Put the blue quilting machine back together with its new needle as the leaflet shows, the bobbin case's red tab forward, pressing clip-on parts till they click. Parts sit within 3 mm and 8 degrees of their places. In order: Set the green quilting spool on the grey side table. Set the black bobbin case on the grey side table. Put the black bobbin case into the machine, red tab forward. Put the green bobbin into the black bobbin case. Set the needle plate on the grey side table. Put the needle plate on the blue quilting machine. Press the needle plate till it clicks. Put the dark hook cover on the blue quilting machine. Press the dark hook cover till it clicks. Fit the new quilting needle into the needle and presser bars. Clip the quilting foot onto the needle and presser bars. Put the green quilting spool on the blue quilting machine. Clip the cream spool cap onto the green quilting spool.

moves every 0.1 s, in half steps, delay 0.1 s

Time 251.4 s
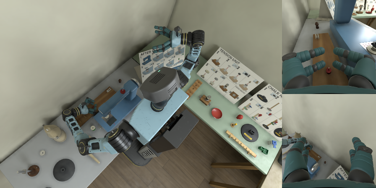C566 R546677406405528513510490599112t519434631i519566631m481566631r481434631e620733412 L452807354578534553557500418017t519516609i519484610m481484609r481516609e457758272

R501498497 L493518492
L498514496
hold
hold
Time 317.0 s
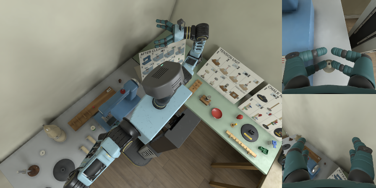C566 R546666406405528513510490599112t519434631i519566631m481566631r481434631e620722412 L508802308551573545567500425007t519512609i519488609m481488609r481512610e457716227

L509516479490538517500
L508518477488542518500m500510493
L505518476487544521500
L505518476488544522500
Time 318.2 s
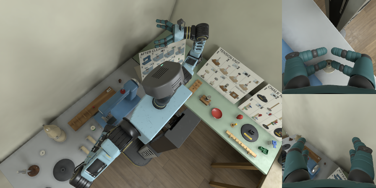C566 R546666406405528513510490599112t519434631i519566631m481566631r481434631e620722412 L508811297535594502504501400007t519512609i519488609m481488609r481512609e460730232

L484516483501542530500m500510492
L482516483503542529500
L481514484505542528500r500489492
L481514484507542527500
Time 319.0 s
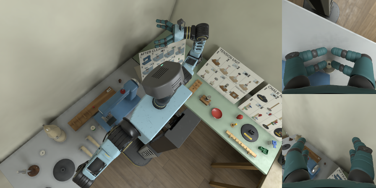C566 R546666406405528513510490599112t519434631i519566631m481566631r481434631e620722412 L502816292506600498461501408007t519512609i519488609m481488609r481512609e461732233

L475512491515540526500r500488492
L475510491516540524500
L477508492515534522500
L481506495513528516500
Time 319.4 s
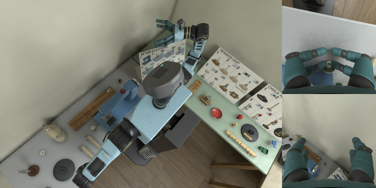C566 R546666406405528513510490599112t519434631i519566631m481566631r481434631e620722412 L497818291492599506442500419007t519512609i519488609m481488609r481512609e462731232

L488504496509520511500
hold
L497502499503504503500
hold
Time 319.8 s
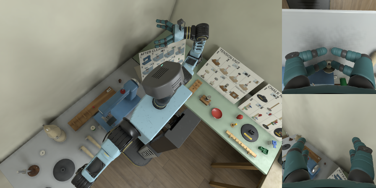C566 R546666406405528513510490599112t519434631i519566631m481566631r481434631e620722412 L495819291486598513431500427007t519512609i519488609m481488609r481512609e461729230

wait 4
Lr500488491
hold
Lm500512492
hold
L499504498
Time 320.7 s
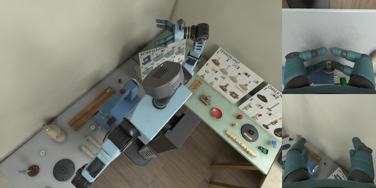C566 R546666406405528513510490599112t519434631i519566631m481566631r481434631e620722412 L495819291485598514431500427007t519512609i519488609m481488609r481512609e461729230

L499508498
L500510500501500502500
L502510499
hold
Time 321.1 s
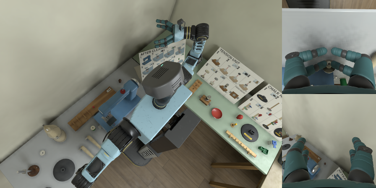C566 R546666406405528513510490599112t519434631i519566631m481566631r481434631e620722412 L494820291485598514431500427007t519512609i519488609m481488609r481512609e462729230

hold
L502502495
L502502495
Lr500487491
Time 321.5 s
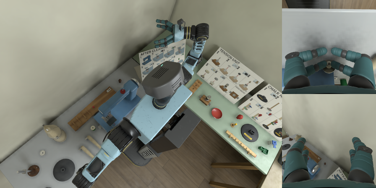C566 R546666406405528513510490599112t519434631i519566631m481566631r481434631e620722412 L495821291485598514431500427007t519512609i519488609m481488609r481512609e462730230

L503502497
L503502497
L503504497m500513491
L503504497
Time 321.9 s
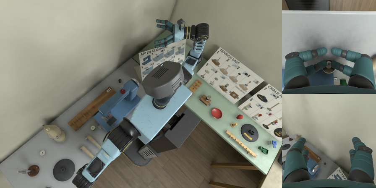C566 R546666406405528513510490599112t519434631i519566631m481566631r481434631e620722412 L495821291485598514431500427007t519512609i519489609m481488610r481511609e462730230

L503504497
Lt500500501
hold
Lm500513490
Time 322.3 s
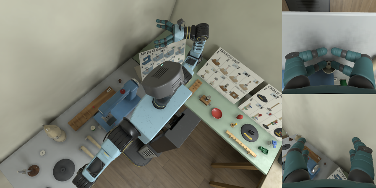C566 R546666406405528513510490599112t519434631i519566631m481566631r481434631e620722412 L495821290485598514431500427006t519511608i519489608m481488610r481511609e462730230

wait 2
Li500499502r500488492
Lt500501502
hold
Lm500514490
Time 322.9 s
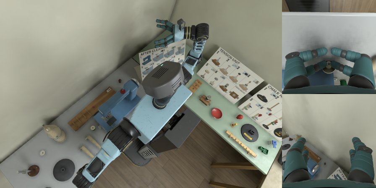C566 R546666406405528513510490599112t519434631i519566631m481566631r481434631e620722412 L495821290485598514431500427006t519511609i519489609m481488609r481512609e462730230

hold
Lt500508502i500491502m500507491r500494493
Lt500510502i500490502m500506491r500495493
L501502497t500511501i500489501m500505491r500496493
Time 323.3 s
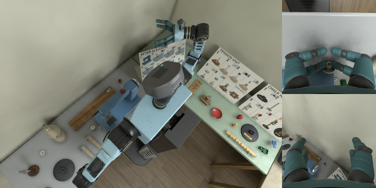C566 R546666406405528513510490599112t519434631i519566631m481566631r481434631e620722412 L496821290485598514431500427013t519515609i519486609m481488607r481512608e462730230

Lt500508501i500491501m500504493r500497494
Lt500506501i500493501m500503496r500497496
Lm500502498r500498497
Lt500502500i500499500m500501501r500498500
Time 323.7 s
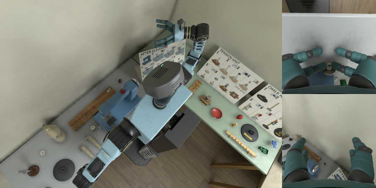C566 R546666406405528513510490599112t519434631i519566631m481566631r481434631e620722412 L496821290485598514431500427027t519522609i519478609m481488604r481513606e462730230

Lt500496498i500506497m500502501r500497500
Lt500492496i500512494m500506499r500493498
Lt500488493i500517490m500511493r500488492
Lt500492496i500511493m500510493r500489493
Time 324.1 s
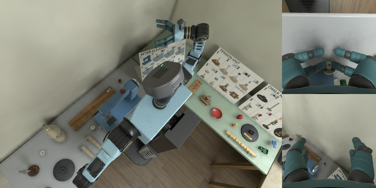C566 R546666406405528513510490599112t519434631i519566631m481566631r481434631e620722412 L496821290485598514431500427016t519517607i519485605m481488606r481513607e462730230

Lt500503503i500494505m500493503r500507503
Lt500505503m500492503r500508503
Lm500491503r500509503
L501500497m500495502r500505502
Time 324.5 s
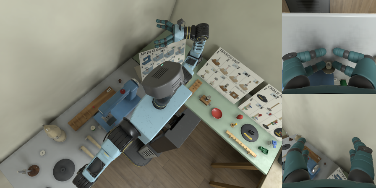C566 R546666406405528513510490599112t519434631i519566631m481566631r481434631e620722412 L496821290485598514431500427016t519517608i519484608m481482609r481518609e462730230

Lt500502501m500500501r500501500
Lt500502501m500502500r500498500
L499500498i500498501
Lt500502502
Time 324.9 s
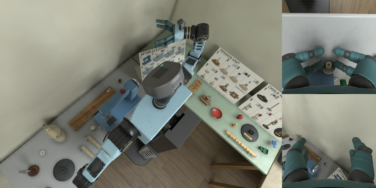C566 R546666406405528513510490599112t519434631i519566631m481566631r481434631e620722412 L496821290485598514431500427019t519518608i519483608m481481610r481519609e462730230

hold
Li500499502
Li500500501
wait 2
L499502498
hold
Lt500507501i500494500m500494500r500506500
Lt500513504i500488503m500490503r500510503
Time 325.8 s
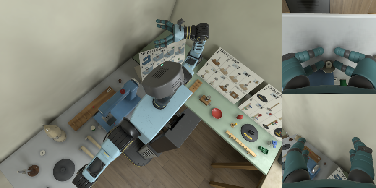C566 R546666406405528513510490599112t519434631i519566631m481566631r481434631e620722412 L496821290485598514431500427022t519519609i519481609m481481609r481519609e462730230

L501500497t500515504i500486504
L501498497t500513504i500487504
L500500496t500510503
L500500496i500492502
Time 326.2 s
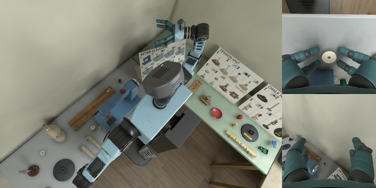C566 R546666406405528513510490599112t519434631i519566631m481566631r481434631e620722412 L496820290485598514431500427040t519528613i519472612m481472612r481527612e462730230

L500500496
L501500497
hold
L500500500t500506500
hold
Lt500503501i500497501m500501500r500499500
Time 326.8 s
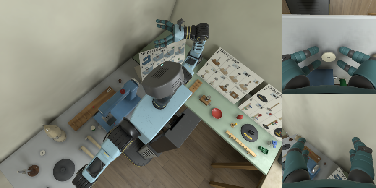C566 R546666406405528513510490599112t519434631i519566631m481566631r481434631e620722412 L496820289485598514431500427043t519530614i519470614m481472612r481528612e462729230

Lt500498499i500504498m500505498r500496498
Lt500494498i500509497m500508497r500492497
Lt500492497i500512495m500510496r500490496
Lt500500499i500499500m500496501r500504501
hold
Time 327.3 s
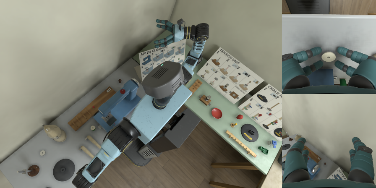C566 R546666406405528513510490599112t519434631i519566631m481566631r481434631e620722412 L496820290485598514431500427029t519524612i519479611m481480610r481520609e462729230

Lr500508503
hold
hold
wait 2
L501488497
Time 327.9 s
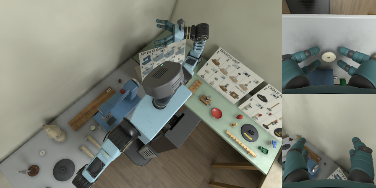C566 R546666406405528513510490599112t519434631i519566631m481566631r481434631e620722412 L496820290485598514431500427039t519528612i519472612m481472612r481528612e462729230

L501476497
L503472497498492494500
L506478498494484491500
L509488496490474485500
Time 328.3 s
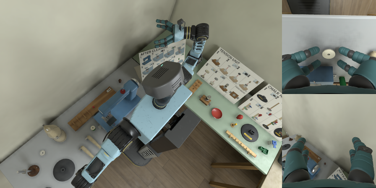C566 R546666406405528513510490599112t519434631i519566631m481566631r481434631e620722412 L496816289486598513434501425039t519528612i519472612m481472612r481528612e461727229

L511498495486466482500
L516502496485462478500
L516504496484460476500
L518502497485458474500
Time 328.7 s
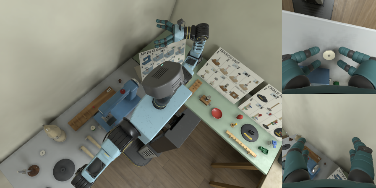C566 R546666406405528513510490599112t519434631i519566631m481566631r481434631e620722412 L499816288495600503449500414039t519528612i519472612m481472612r481528612e461729230

L519502499487458473500
L519500499489456474500
L518498501491458473500
L518494501494456474500
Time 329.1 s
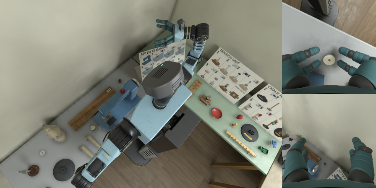C566 R546666406405528513510490599112t519434631i519566631m481566631r481434631e620722412 L502816288508600498468500405039t519528612i519472612m481472612r481528612e461729231

L519492503496458474500
L519490503496456474500
L519490503498456473500
L519488503500456474500
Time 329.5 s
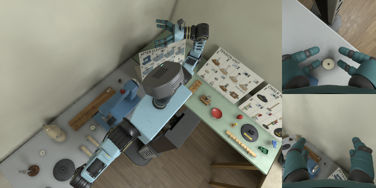C566 R546666406405528513510490599112t519434631i519566631m481566631r481434631e620722412 L505815289525597499495500400039t519528612i519472612m481472612r481528612e460726230

L519486503502456473500
L517484506503456475500
L517484506505456474500
L516484507507456475500
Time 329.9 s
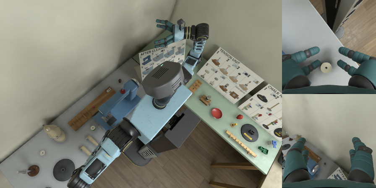C566 R546666406405528513510490599112t519434631i519566631m481566631r481434631e620722412 L508812290537593507519500402039t519528612i519472612m481472612r481528612e458722228

L514482507507456475500
L513482505510456477500
L513482505510456477500
L510484504512456478500
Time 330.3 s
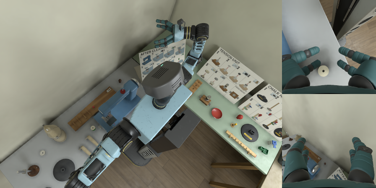C566 R546666406405528513510490599112t519434631i519566631m481566631r481434631e620722412 L510810292545587520540500408039t519528612i519472612m481472612r481528612e458717227

L509486505513456479500
L506488504515456479500
L502490506516456481500
L499492503518456480500
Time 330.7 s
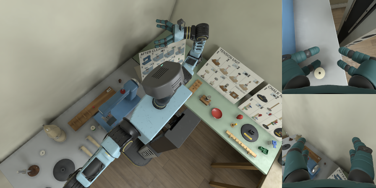C566 R546666406405528513510490599112t519434631i519566631m481566631r481434631e620722412 L512808293548580537561500421039t519528612i519472612m481472612r481528612e457712225

L497494503518456482500
L492496501519456484500
L489498500522456485500
L484500498522456485500e515506490
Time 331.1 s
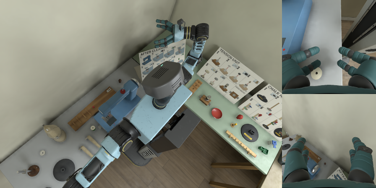C566 R546666406405528513510490599112t519434631i519566631m481566631r481434631e620722412 L511806294543569558580500440040t519528612i519472612m481472612r481528612e457709224

L480504499524456486500
L475506497525458488500
L471508497528458489500
L466512496529458491500
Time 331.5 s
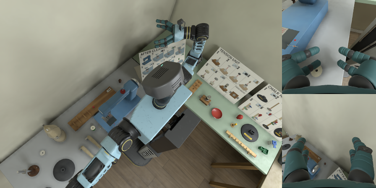C566 R546666405405528512510490599112t519434631i519566631m481566631r481434631e620722412 L507807295534559573591500458040t519528612i519472612m481472612r481528612e459711223

L464514495529458491500
L461518494529460492500
L461518494528462495500
L465518493524468497500
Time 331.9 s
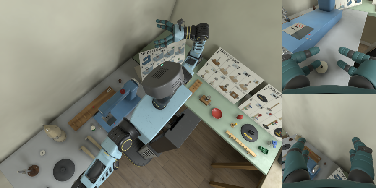C566 R546666405405528512510490599112t519434631i519566631m481566631r481434631e620722412 L500809294516543589598500482040t519528612i519472612m481472612r481528612e465718221

L470514495521474498500
L481510495
L488504498506490500500
hold
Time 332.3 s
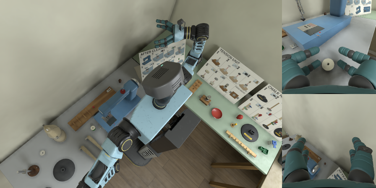C566 R546666405405528513510490599112t519434631i519566631m481566631r481434631e620722412 L496811294507535594600500493040t519528612i519472612m481472612r481528612e468722221

hold
hold
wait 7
L502506504
L501512508
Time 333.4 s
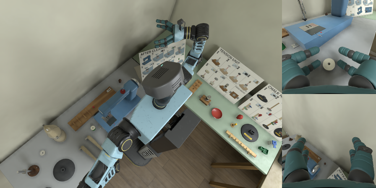C566 R546666405405528513510490599112t519434631i519566631m481566631r481434631e620722412 L496811294506535594600500494040t519528612i519472612m481472612r481528612e469722221

L503516512
L502518510500502500500
L501514508
L500512504
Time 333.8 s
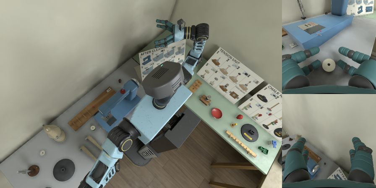C566 R546666405405528513510490599112t519434631i519566631m481566631r481434631e620722412 L496813295506534594600500494040t519528612i519472612m481472612r481528612e470725221

L501510502
L500510500
hold
hold
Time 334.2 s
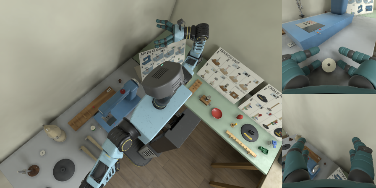C566 R546666405405528513510490599112t519434631i519566631m481566631r481434631e620722412 L496815296506534594600500493040t519528612i519472612m481472612r481528612e470726222

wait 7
Lt500497497i500502497m500503497r500497497
hold
Li500502498
Lt500497499i500503498m500503499r500497498
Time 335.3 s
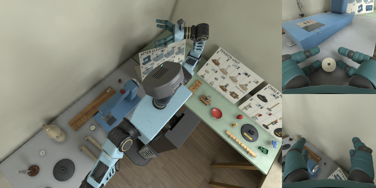C566 R546666405405528513510490599112t519434631i519566631m481566631r481434631e620722412 L496815296506534594600500493035t519525609i519474610m481475610r481526610e471726222

Lt500496498i500506497m500506497r500494497
Lt500498500i500502499m500502500r500497500
Lt500496498i500506497m500506497r500494497
Lt500500501i500500501m500500501r500499501
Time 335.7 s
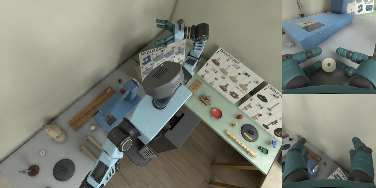C566 R546666405405528513510490599112t519434631i519566631m481566631r481434631e620722412 L496815296506535594600500493028t519522608i519478608m481477609r481523609e471726222

Lm500501500r500499500
Lt500502501
Lm500501500
hold
Li500499500r500498499
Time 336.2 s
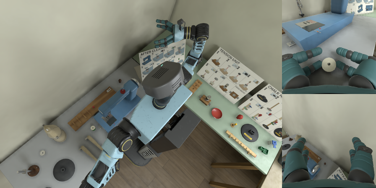C566 R546666405405528513510490599112t519434631i519566631m481566631r481434631e620722412 L496815296506534594600500493028t519523609i519478609m481477610r481524610e471726222

hold
Lm500502499
hold
Lr500498499
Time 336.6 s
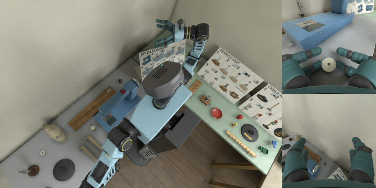C566 R546666405405528513510490599112t519434631i519566631m481566631r481434631e620722412 L496815296506535594600500493029t519523609i519477609m481476610r481523609e471726222

hold
Lm500503499r500497499
hold
L502496499
L502482499
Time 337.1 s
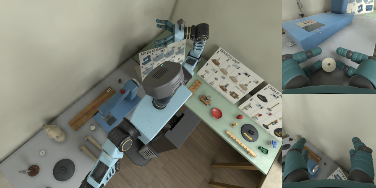C566 R546666405405528513510490599112t519434631i519566631m481566631r481434631e620722412 L496815296506534594600500493029t519523609i519477609m481477609r481523609e471726222

L499466503500498500500
L493452514500490500500r500497498
L484444530500484500500
L477442544500476500500
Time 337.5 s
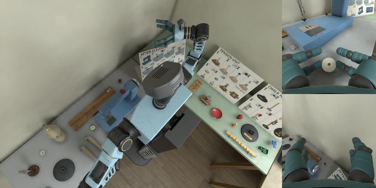C566 R546666405405528513510490599112t519434631i519566631m481566631r481434631e620722412 L495809297503535594600500497029t519523609i519477609m481477609r481523609e468722221

L472444553500474500500
L467448557500470500500
L464456560500470500500
L459464564500470500500
